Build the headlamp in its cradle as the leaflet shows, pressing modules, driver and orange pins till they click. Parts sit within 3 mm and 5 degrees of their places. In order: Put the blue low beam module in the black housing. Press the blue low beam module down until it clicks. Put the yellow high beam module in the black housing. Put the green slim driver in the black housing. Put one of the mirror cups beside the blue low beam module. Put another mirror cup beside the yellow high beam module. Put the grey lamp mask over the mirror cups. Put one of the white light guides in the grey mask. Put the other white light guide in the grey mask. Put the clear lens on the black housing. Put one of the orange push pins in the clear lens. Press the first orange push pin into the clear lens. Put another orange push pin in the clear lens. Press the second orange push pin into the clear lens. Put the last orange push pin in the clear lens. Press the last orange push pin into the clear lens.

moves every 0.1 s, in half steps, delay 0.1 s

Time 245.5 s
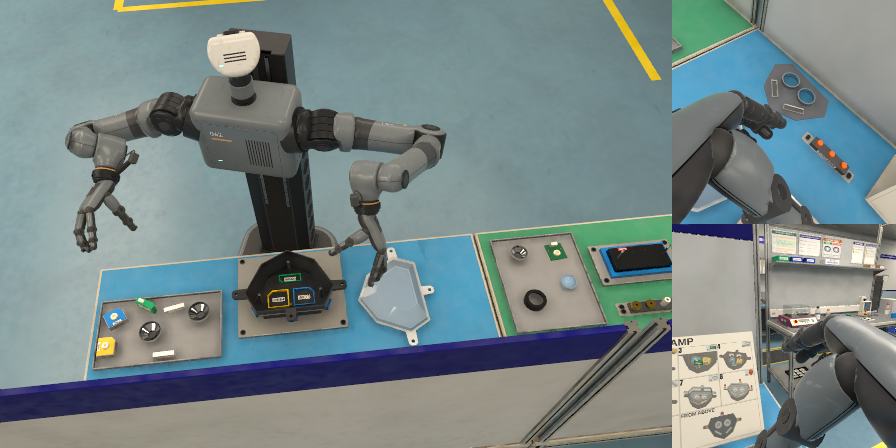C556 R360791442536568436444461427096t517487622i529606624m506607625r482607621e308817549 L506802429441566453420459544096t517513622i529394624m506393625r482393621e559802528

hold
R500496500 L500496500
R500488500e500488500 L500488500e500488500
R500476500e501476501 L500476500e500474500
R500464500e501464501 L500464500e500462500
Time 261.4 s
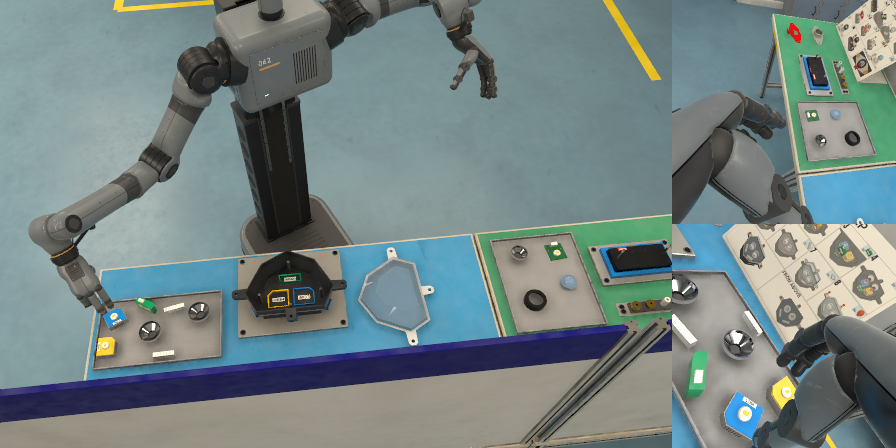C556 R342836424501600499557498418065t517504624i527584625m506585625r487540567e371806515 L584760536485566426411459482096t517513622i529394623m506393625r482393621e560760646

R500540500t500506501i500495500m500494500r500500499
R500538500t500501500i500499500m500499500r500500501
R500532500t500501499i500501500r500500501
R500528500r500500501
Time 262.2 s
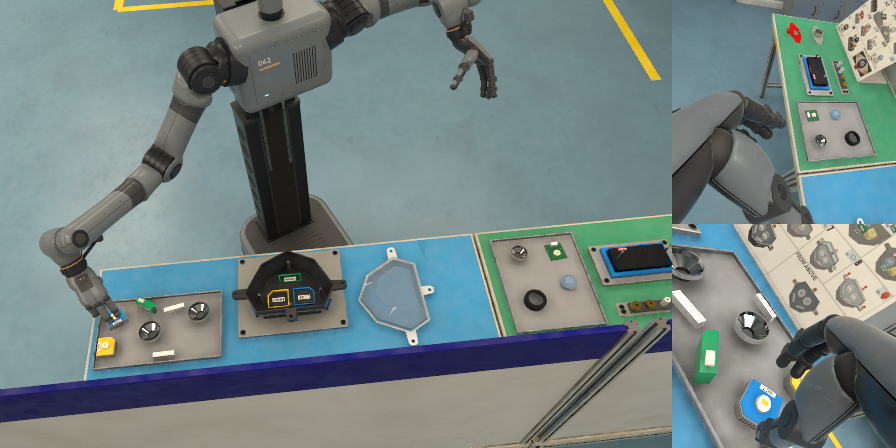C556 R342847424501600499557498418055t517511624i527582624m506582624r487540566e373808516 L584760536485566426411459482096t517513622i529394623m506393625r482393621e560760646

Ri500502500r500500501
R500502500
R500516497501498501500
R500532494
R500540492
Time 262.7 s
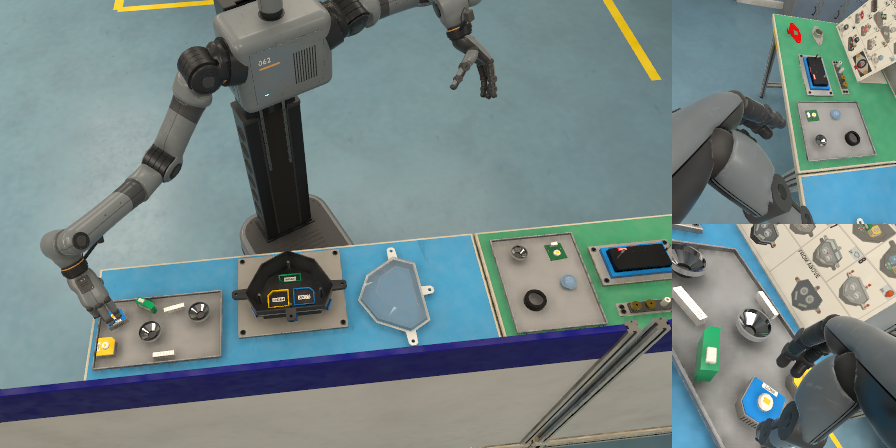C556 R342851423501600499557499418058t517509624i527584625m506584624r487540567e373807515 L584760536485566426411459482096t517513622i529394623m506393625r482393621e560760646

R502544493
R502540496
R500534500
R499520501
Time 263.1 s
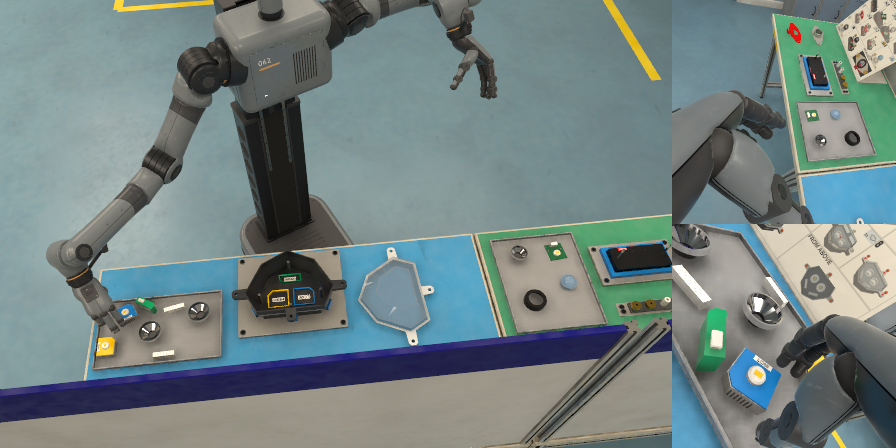C556 R342859422501600499557499418058t517509624i527584625m506584624r487540567e373807514 L584760536485566426411459482096t517513622i529394623m506393625r482393621e560760646

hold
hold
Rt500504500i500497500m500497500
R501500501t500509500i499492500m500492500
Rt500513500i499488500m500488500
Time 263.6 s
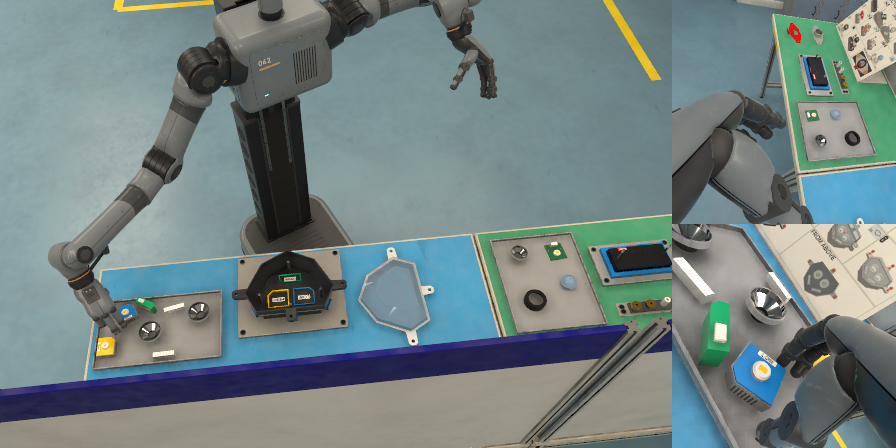C556 R342860422500600499557499418055t517511624i527582625m506582624r487540567e374807514 L584760536485566426411459482096t517513622i529394623m506393625r482393621e560760646

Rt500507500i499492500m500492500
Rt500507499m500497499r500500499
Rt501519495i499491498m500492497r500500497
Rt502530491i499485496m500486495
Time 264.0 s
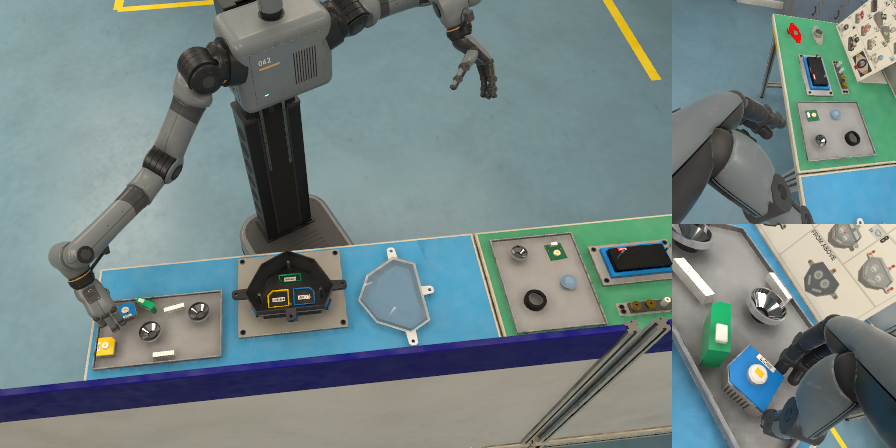C556 R342860422500600499557499418035t517522623i526573625m506573624r487540566e374807514 L584760536485566426411459482096t517513622i529394623m506393625r482393621e560760646

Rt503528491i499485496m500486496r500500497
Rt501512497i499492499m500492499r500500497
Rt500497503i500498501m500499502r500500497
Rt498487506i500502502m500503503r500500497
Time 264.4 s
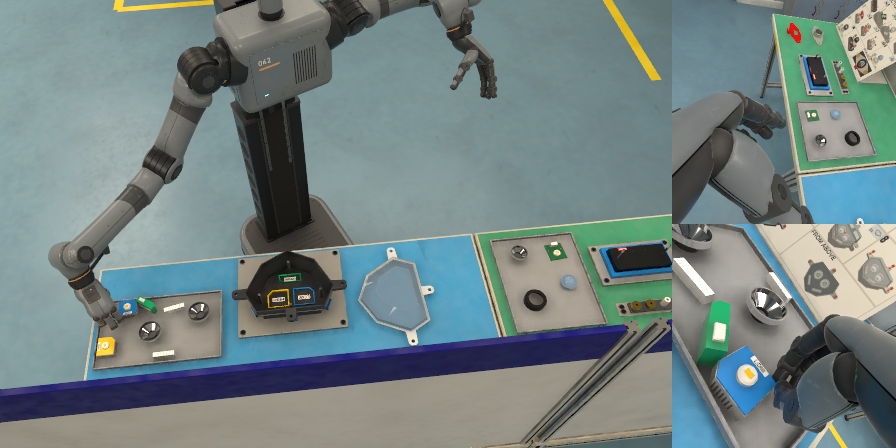C556 R342860422500600499557499418000t519548616i525559622m506559620r487540562e374807514 L584760536485566426411459482096t517513622i529394623m506393625r482393621e560760646

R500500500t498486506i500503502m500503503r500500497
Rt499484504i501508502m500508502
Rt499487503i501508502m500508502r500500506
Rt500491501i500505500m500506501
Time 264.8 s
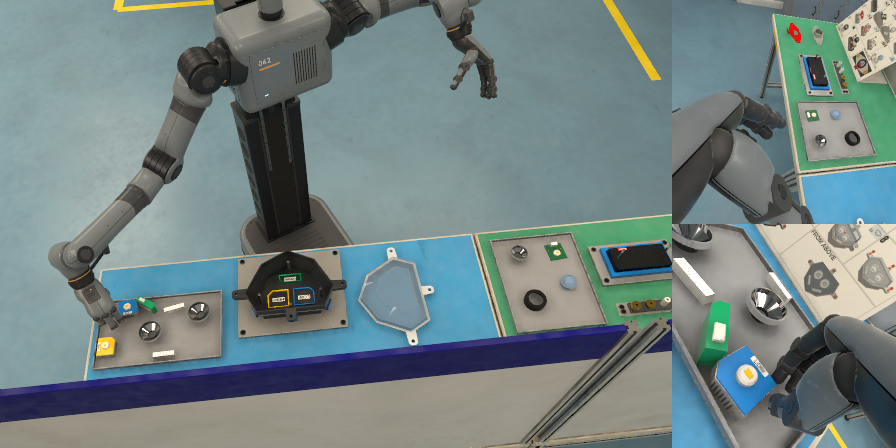C556 R342860422500600499557499418017t517532623i525565624m506565624r487540559e374807514 L584760536485566426411459482096t517513622i529394623m506393625r482393621e560760646

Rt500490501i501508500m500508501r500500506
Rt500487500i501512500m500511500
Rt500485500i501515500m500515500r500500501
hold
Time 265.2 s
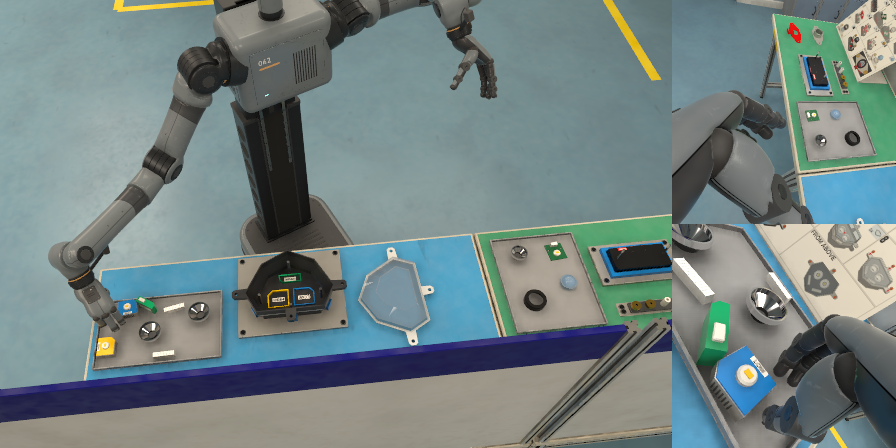C556 R342860422500600499557499418041t517518624i526576625m506576625r487540566e374807514 L584760536485566426411459482096t517513622i529394623m506393625r482393621e560760646

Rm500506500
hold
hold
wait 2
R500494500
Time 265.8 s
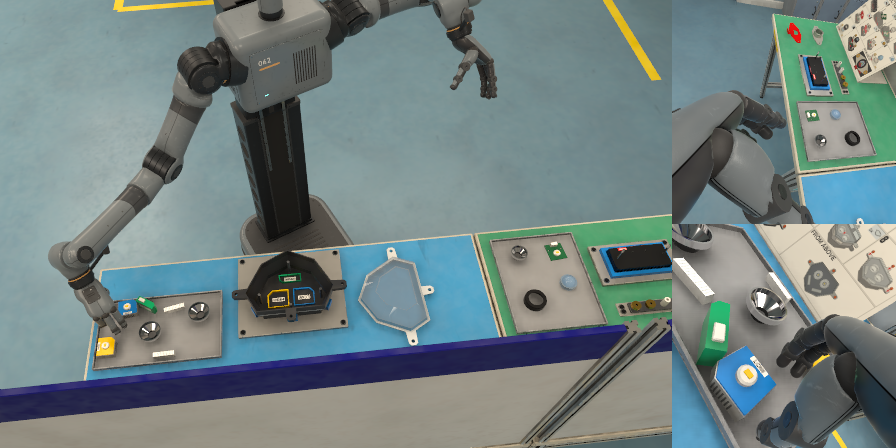C556 R342860422500600499557499418057t517510624i527584625m506584625r487540567e374807514 L584760536485566426411459482096t517513622i529394623m506393625r482393621e560760646

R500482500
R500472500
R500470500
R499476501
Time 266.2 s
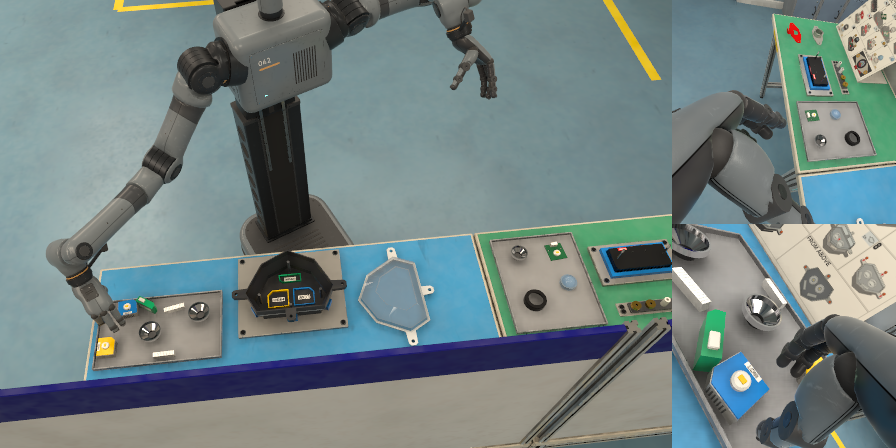C556 R342855422500600499557499418057t517510624i527584625m506584625r487540567e373807514 L584760536485566426411459482096t517513622i529394623m506393625r482393621e560760646

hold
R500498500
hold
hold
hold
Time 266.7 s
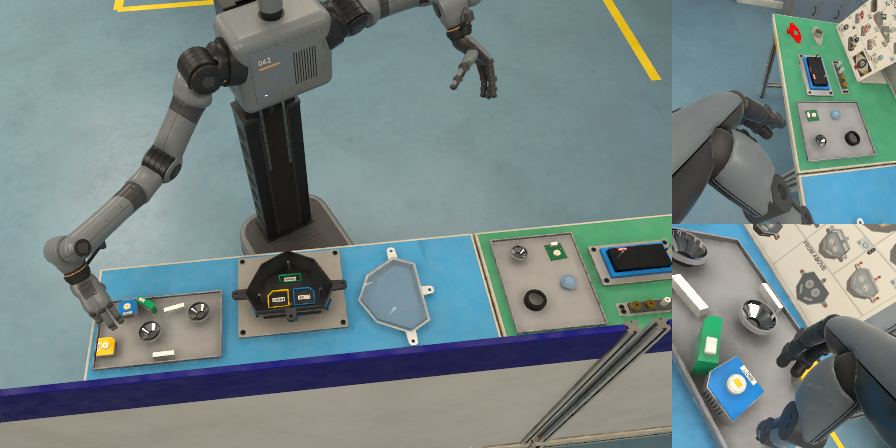C556 R342854422500600499557499418057t517510624i527584625m506584625r487540567e373807514 L584760536485566426410459482096t517513622i529394623m506393625r482393621e560760646

R510492508500512500500e519518512
R519484518501526501500
R530482530501540501500
R534484534500546500500
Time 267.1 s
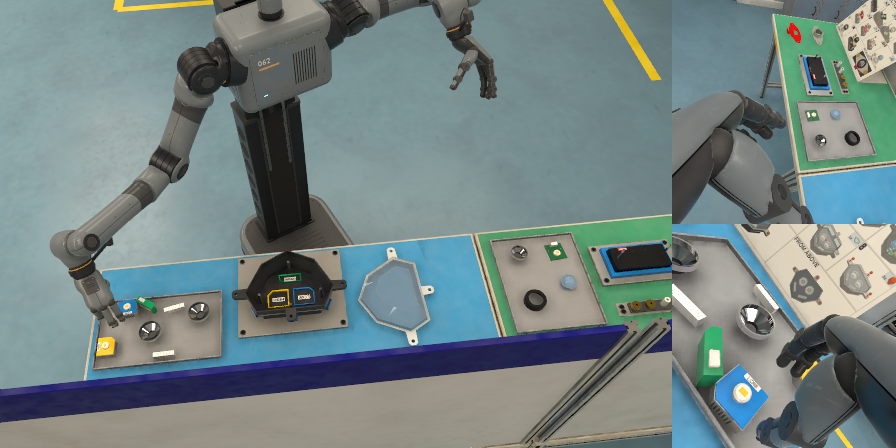C556 R346851426500600499542500409057t517510624i527584625m506584625r487540567e379813521 L584760536485566426410459482096t517513622i529394623m506393625r482393621e561760645

R524504527500534500500
R512524513500518500500
R504524504
R500512500
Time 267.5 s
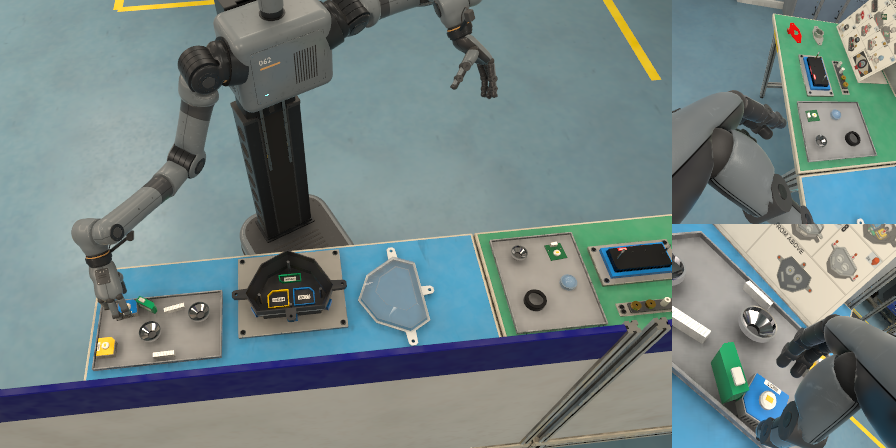C556 R350853429500600499526499403057t517510624i527584625m506584625r487540567e386818527 L584760536485566426411459482096t517513622i529394623m506393625r482393621e560760646

hold
R500498500500500500500
R501500501
R501512501
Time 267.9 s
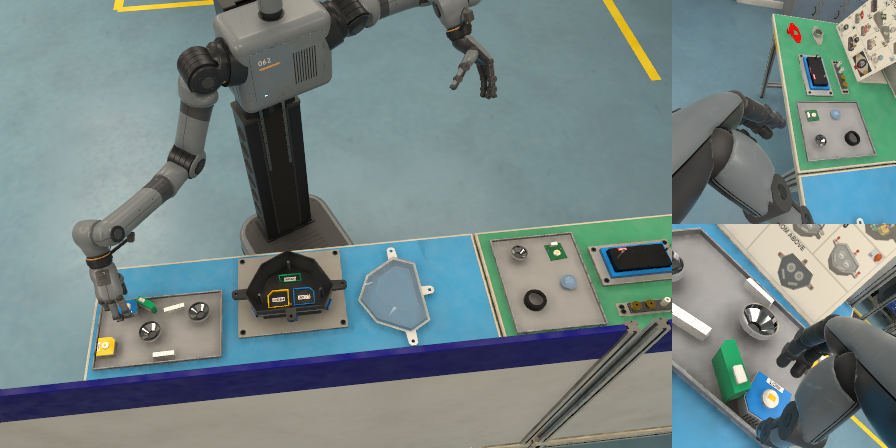C556 R350854429500600499526499403057t517510624i527584625m506584625r487540567e386818527 L584760536485566426411459482096t517513622i529394623m506393625r482393621e560760645

R500526503
R499530501
R500526500
R500516500
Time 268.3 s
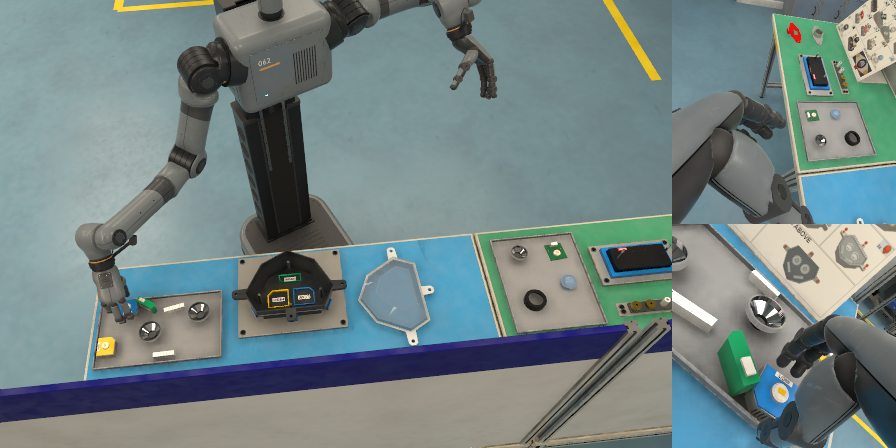C556 R349859430500600499526499403057t517510624i527584625m506584625r487540567e386818528 L584760536485566426410459482096t517513622i529394623m506393625r482393621e560760646

hold
hold
Rt500504500i500497500m500497500
Rt500510500i499491500m500491500
Rt500513500i499488500m500488500
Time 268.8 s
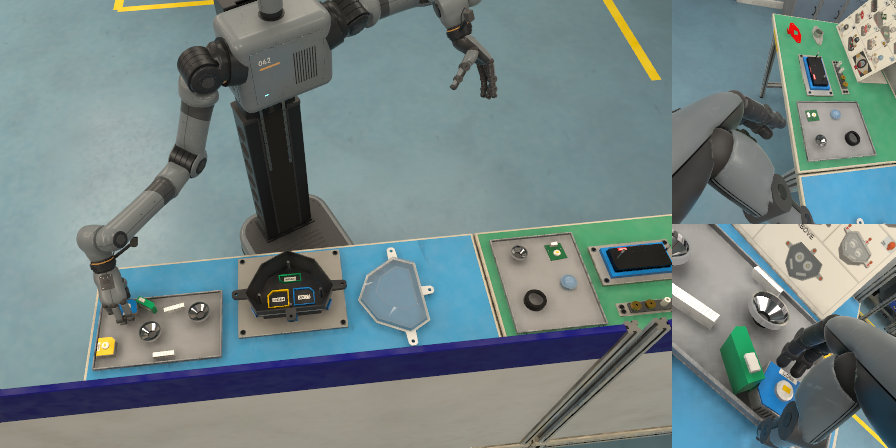C556 R349860430500600499526499403054t517512624i527583625m506583625r487540567e386818528 L584760536485566426411459482096t517513622i529394623m506393625r482393621e560760646

Rt500503500i500496500m500495500
Rt501508499i500497500m500497499r500500499
Rt502521495i499492498m500493497r500500497
Rt503533491i499486497m500487495
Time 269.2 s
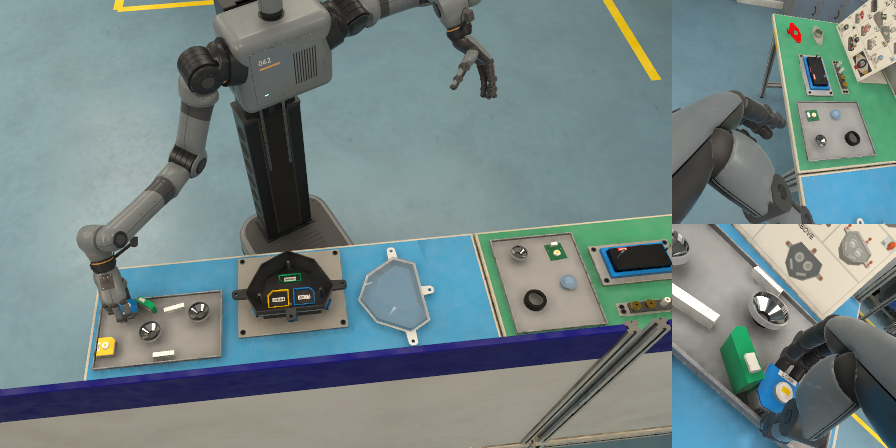C556 R349860430500600499526499403042t517518624i526576625m506576625r487540565e386818528 L584760536485566426411459482096t517513622i529394623m506393625r482393621e560760645

Ri499486497m500487496r500500497
Rt503532491i499483497m500484496r500500497
Rr500500497
Rt503532490r500500497
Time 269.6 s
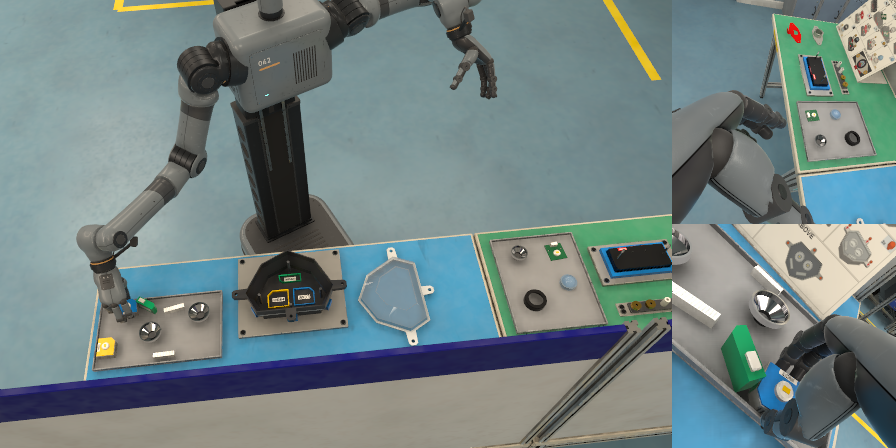C556 R349860430500600499526499403040t517519624i526575625m506575624r487540562e386818528 L584760536485566426411459482096t517513622i529394623m506393625r482393621e560760645

Rm500485495r500500497
hold
R500496500
R500478500r500501498
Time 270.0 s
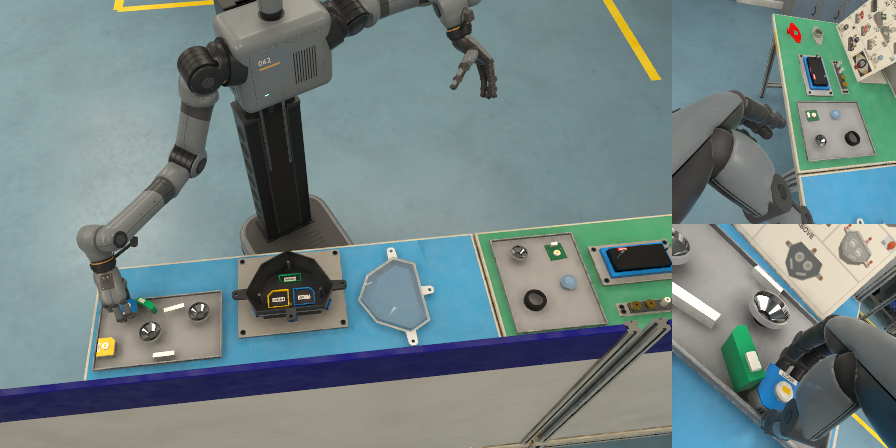C556 R349860430500600499526499403040t516519623i526576625m506575625r487540559e386818528 L584760536485566426410459482096t517513622i529394623m506393625r482393621e560760645

R503454500
R513428499
R530414503r500502499e510500493
R556424505500502500500
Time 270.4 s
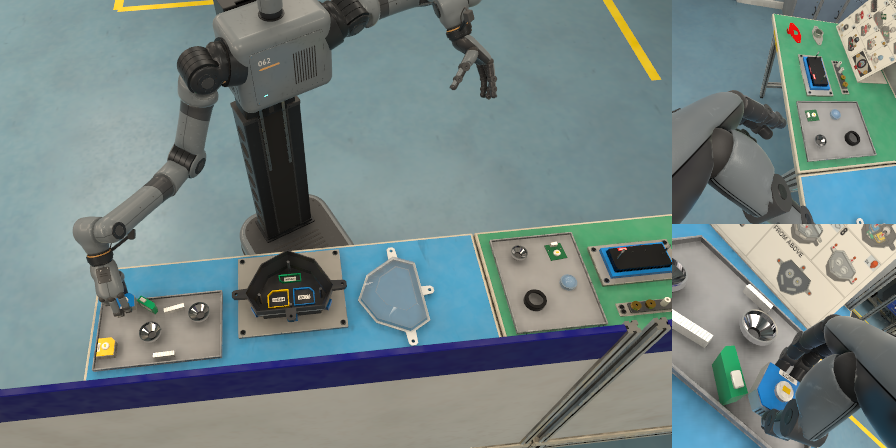C556 R353846430500600499526499403040t516519623i526576625m506576625r487541557e387818527 L584760536485566426410459482096t517513622i529394623m506393625r482393621e560760646

R583444505
R599470507501504499500e532514523
R604486507e510510540
R604494507500504500500e485504546
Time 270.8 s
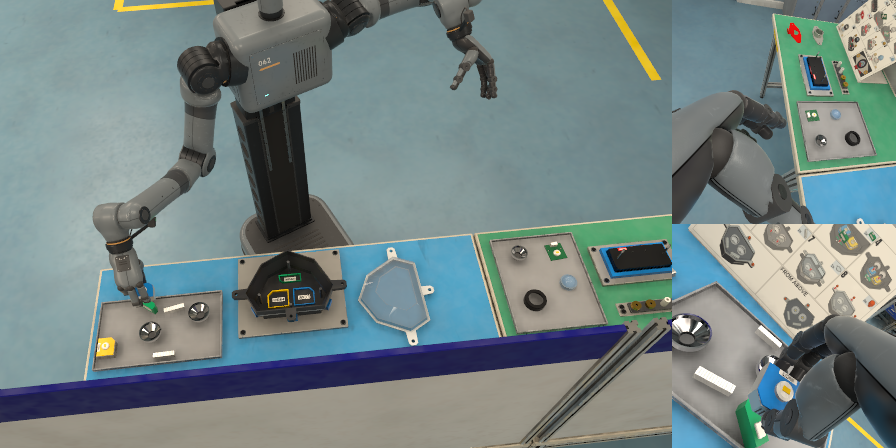C556 R373838431500600499523499403040t516519623i526576625m506576625r486543556e392821533 L584760536485566426411459482096t517513622i529394623m506393625r482393621e560760646

R606496506e473498541
R604498507501502499500e482498528
R606498506501502499500e488498516
R609496506501504499500e501502507
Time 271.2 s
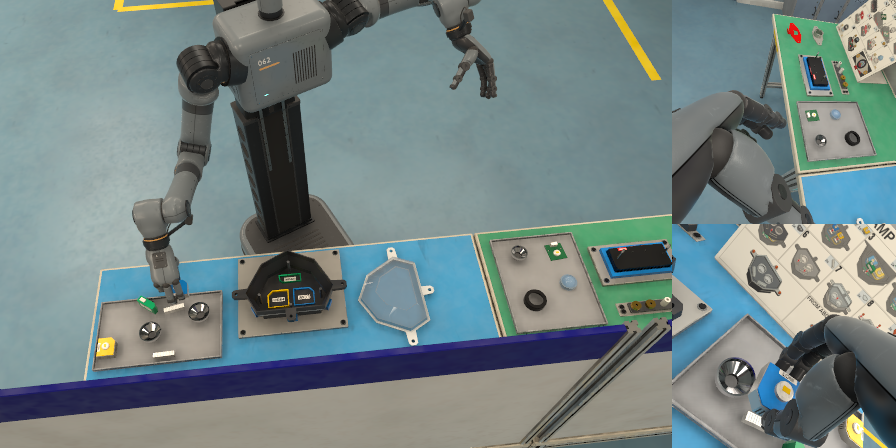C556 R396837433499600499521499402040t516519623i526576625m506576625r486543556e388821539 L584760536485566426410459482096t517513622i529394623m506393625r482393621e560760646

R607496508e501500499
R606496506499502499500e513502494
R604496507499504499500e527506488
R607496508e516502479
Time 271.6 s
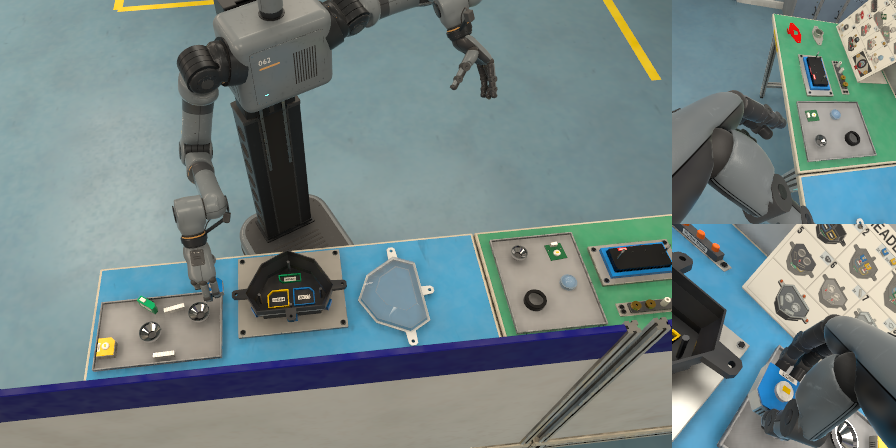C556 R420837435500600499518499402040t516519623i526576625m506576625r486543556e392821538 L584760536485566426410459482096t517513622i529394623m506393625r482393621e560760646

R606496506500502500500t504531491e518500472
R606496506500502500500e532502470
R607496508501504499500e533500465
R607496508e530498462
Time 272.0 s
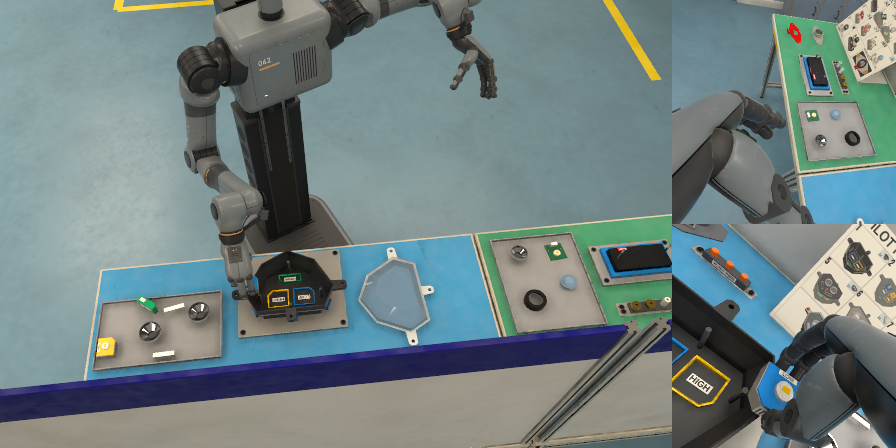C556 R443836436500600500516500401040t516519623i526576625m506576625r486543556e397822532 L584760536485566426411459482096t517513622i529394623m506393625r482393621e560760646

R606496506500502500500e537496461
R604504507500502500500e532492458
R599518507500504500500e533492465
R575544505e525498483
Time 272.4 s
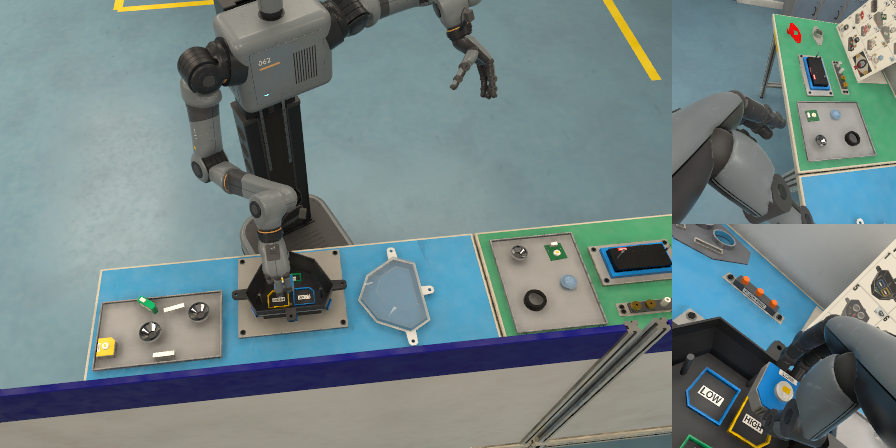C556 R466837438499600500513500401040t516519623i526576625m506576625r486543556e404820523 L584760536485566426411459482096t517513622i529394623m506393625r482393621e560760646

R549566504e507500493
R524564502e496500501
R506546500
R497526500
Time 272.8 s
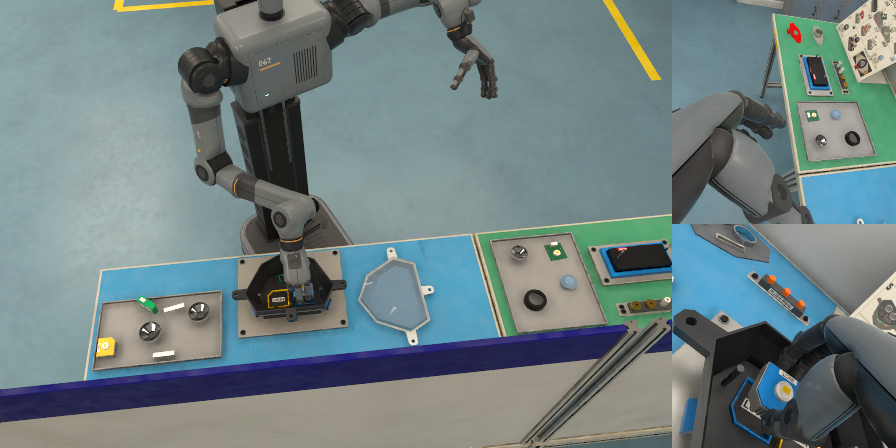C556 R473850438499600500513500401040t516519623i526576625m506576624r486543556e405820523 L584760536485566426411459482096t517513622i529394623m506393625r482393621e560760646

hold
hold
hold
R498512504503502497500
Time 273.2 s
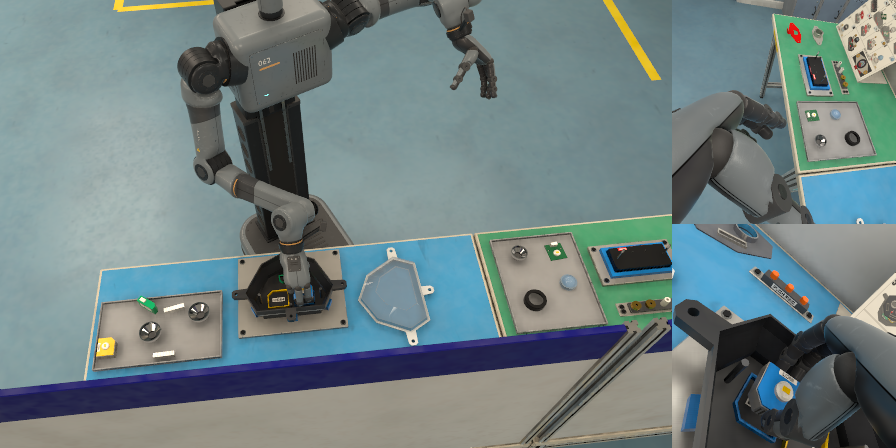C556 R473851438500600500513500401040t516519623i526576625m506576624r486543556e405820523 L584760536485566426411459482096t517513622i529394623m506393625r482393621e560760646

R498522507503502494500
R497526506
R499520501501500499500
R501512501
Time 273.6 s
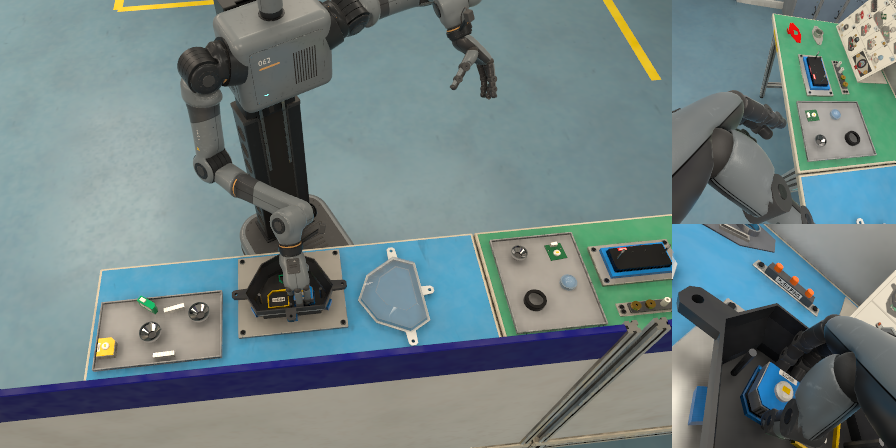C556 R472856439502600501512501401040t516519623i526576625m506576624r486543556e404821525 L584760536485566426411459482096t517513622i529394623m506393625r482393621e560760646

hold
hold
R501512501
R501518501
R500524500
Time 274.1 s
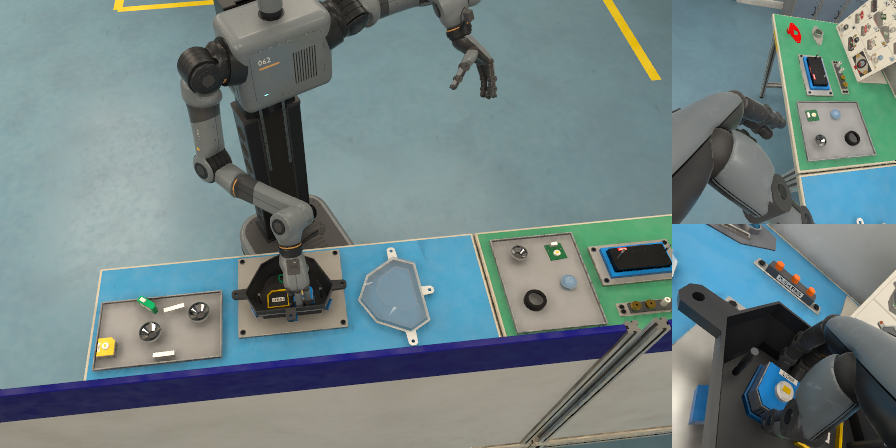C556 R472856439502600501512501401040t516519623i526576625m506575624r486543556e404821525 L584760536485566426410459482096t517513622i529394623m506393625r482393621e560760646

R500526500
R500524500t505532490m500485496
hold
R499508501
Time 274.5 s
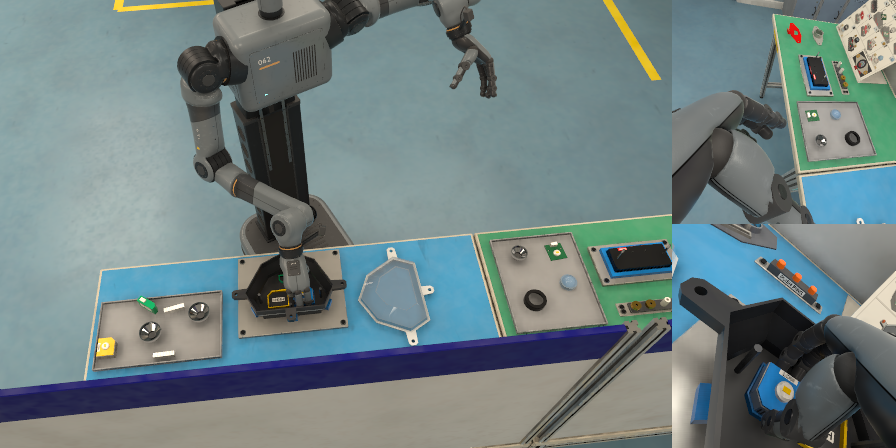C556 R472858439502600500512500401040t516519623i526575625m506575624r486543556e404821525 L584760537485565426410459482096t517513622i529394623m506393625r482393621e560760646

R499500501t504525494i499488498m500489498
R500498500t501508499i500496499m500496499
Rt500499500i500501500m500500499
Rt500499500m500501500
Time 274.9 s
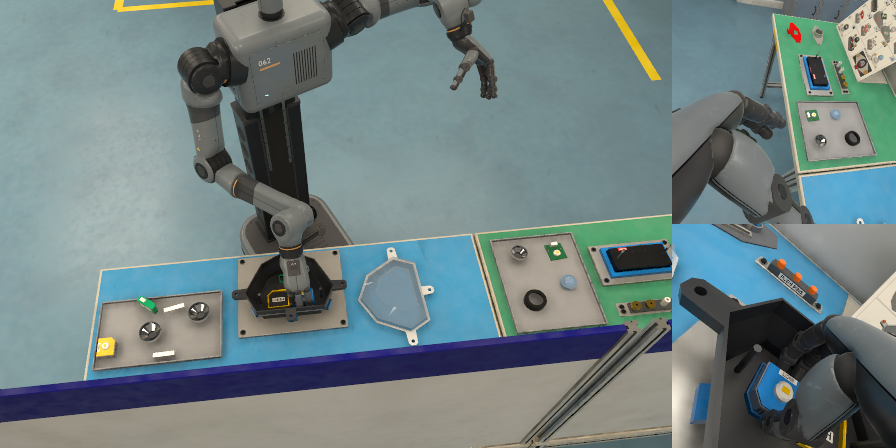C556 R472857439502600501512501401042t516518624i526577625m506576624r486543556e404821526 L584760536485566426411459482096t517513622i529394623m506393625r482393621e560760646

Rt500498500i500501500m500502500
Rt500498500i500501500m500502500
Rt500493500i500505500m500505500r500499502
Ri501507500m500508500r500499505
Rm500509500r500497506
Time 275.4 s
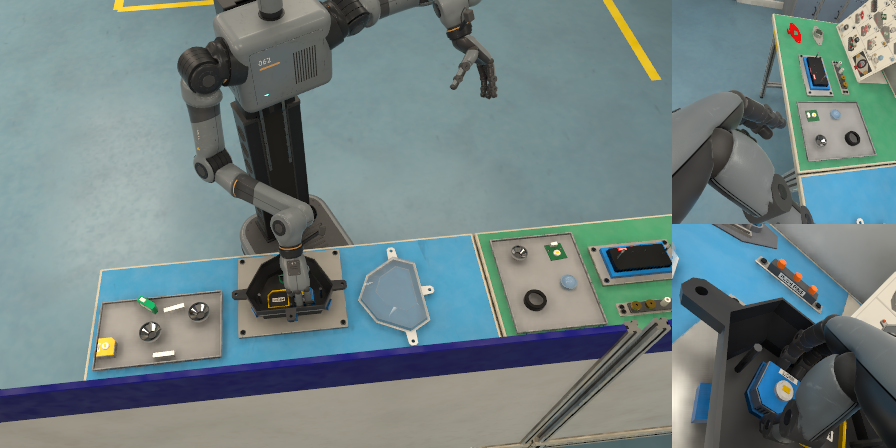C556 R472857439502600502512501401050t516513624i527581625m506579624r487542557e404821526 L584760536485566426411459482096t517513622i529394623m506393625r482393621e560760646

Rt500499500i500501500m500508500r500498506
R500498497i500498500m500507499r500499505
Rm500506499r500500504
hold
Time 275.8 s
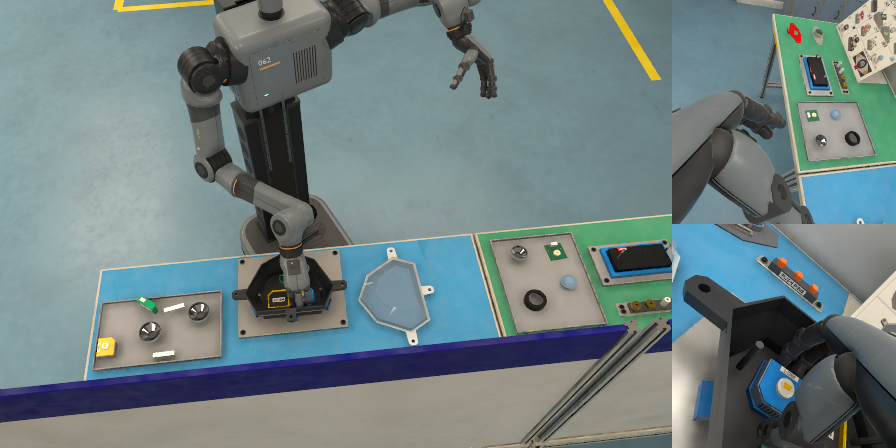C556 R472858440502600502512502401056t516511624i527583625m506585624r487540565e404821526 L584760536485566426411459482096t517513622i529394623m506393625r482393621e560760646

Rm500505500
Rm500505500
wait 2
R500496494
R500482494
R499470496497498500500m500504500
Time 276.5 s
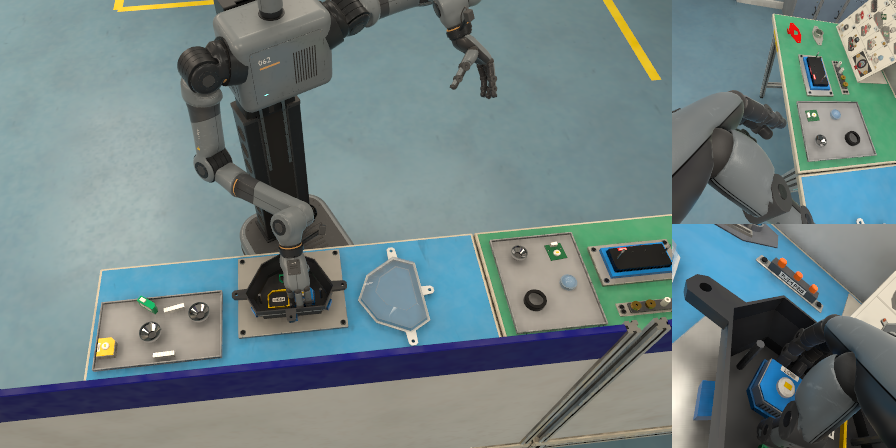C556 R472857440502600502512502401057t516511624i527583625m506586624r487540566e405821525 L584760536485566426411459482096t517513622i529394623m506393625r482393621e560760646

R496472493493496498500
R492484491489494497500
Rm500502500
R499498496497498500500m500501500
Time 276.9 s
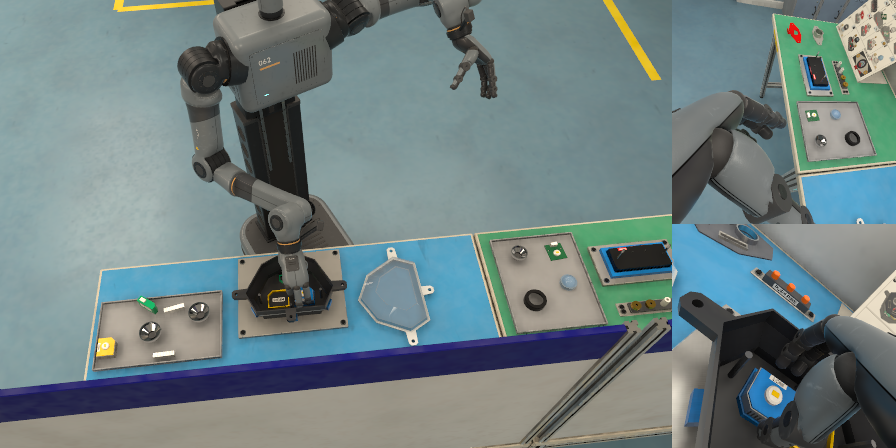C556 R472852439504600496515496401057t516511624i527583625m506587625r487540566e402821526 L584760536485566426411459482096t517513622i529394623m506393625r482393621e560760646

hold
Rt500505500i499494500m500496500
Rt500511500i499489500m500490500
Rt500511500i499488500m500488500
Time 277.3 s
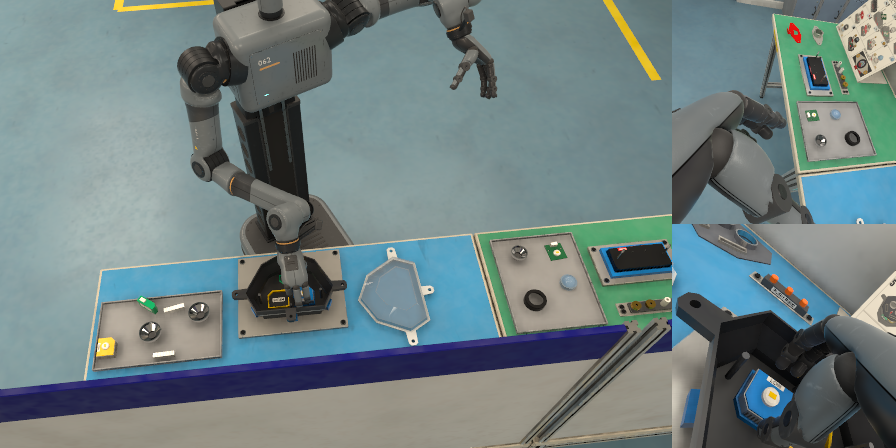C556 R472852439504600496515495401048t516515624i526577625m506582625r487540566e402821526 L584760536485566426411459482096t517513622i529394623m506393625r482393621e560760646

R499500499t500511500i499488500m500488500
Rt500509500i499495500m500488500
Rt500502500i500496500m500495500
Rt500503500m500495500
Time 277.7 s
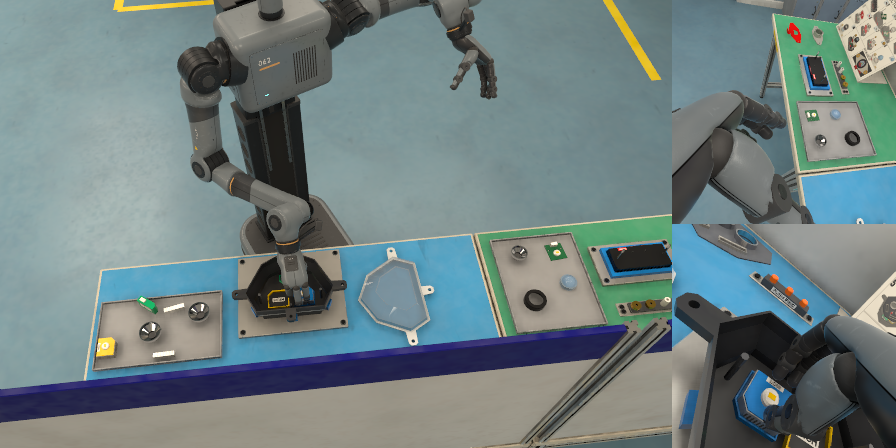C556 R472852438504600496515495401025t516526624i525567625m506568625r487540566e402821526 L584760536485566426411459482096t517513622i529394623m506393625r482393621e560760646

Rt501505499i500495499m500498499
Rt500501500i500499500m500498500
Rt501504499i500497499m500497499
R500502500t500499500i500502500m500499500
R500510500
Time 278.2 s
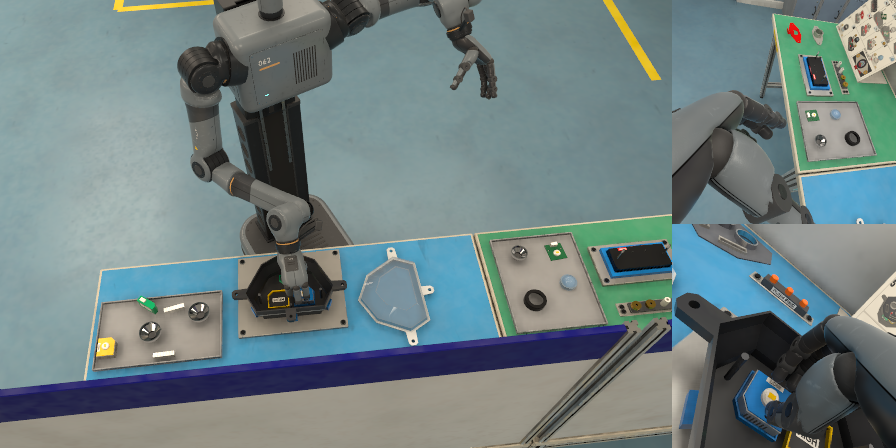C556 R472852438504600496515495401019t517529623i525564624m506565624r487540566e402821526 L584760536485566426411459482096t517513622i529394623m506393625r482393621e560760646

R500514500
R500516500
R499516501
R499522501500500500500
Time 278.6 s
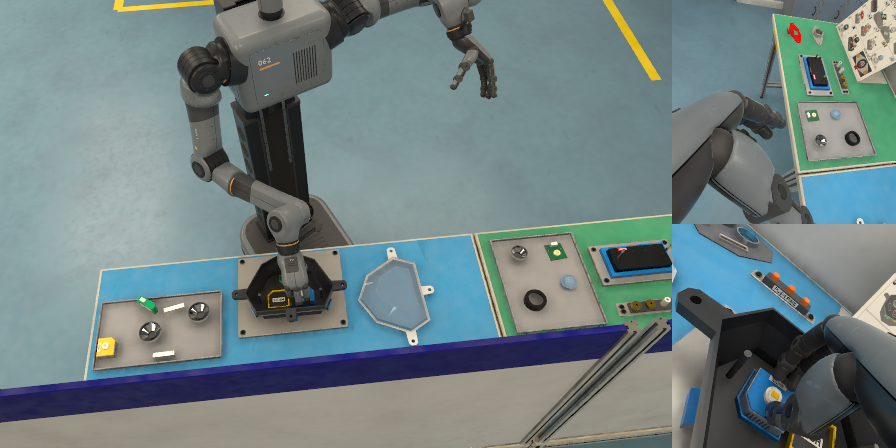C556 R472854438504600495515495401021t517528623i525566624m506565624r487540566e402821526 L584760536485566426410459482096t517513622i529394623m506393625r482393621e560760646

R499524499t500499501
R499524499
hold
Rt501498501
R499520499
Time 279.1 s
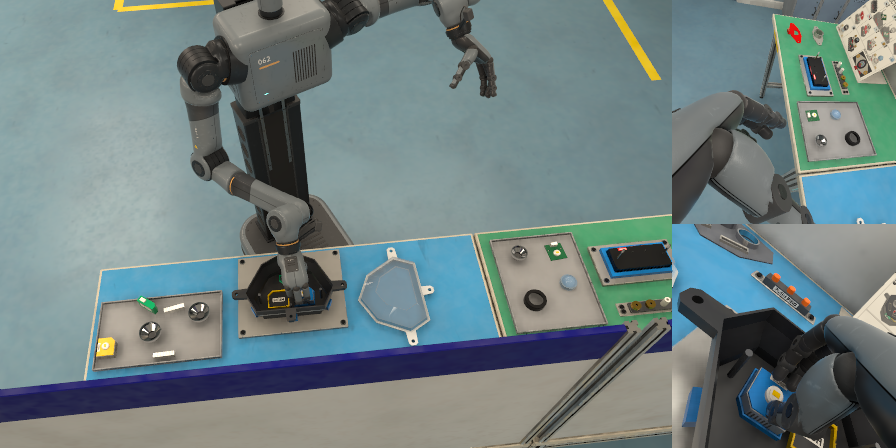C556 R472854439504600495516495401020t516529623i525566624m506565624r487540566e402821526 L584760537485565426410459482096t517513622i529394623m506393625r482393621e560760646

R499510499
R499498499t501497501
R499490499
R500486500
